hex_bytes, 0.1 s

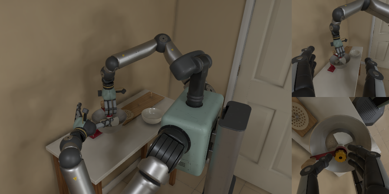R -179 793 1236, 0 100 0, 30 0 -95, 41, tips 0 -30 145, 23 27 146, 0 28 147, -23 27 146. L -202 632 943, 18 7 98, 96 21 -19, 126, tips 0 76 145, 23 -74 147, 0 -74 147, -23 -74 147. Base. Camera 1010, 2 49 87, 100 -4 0

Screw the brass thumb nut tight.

80B7FE8027F680554FAE0800800800800800800800800800800800800800800800800800800000800800800800800800800800800800800800800800800
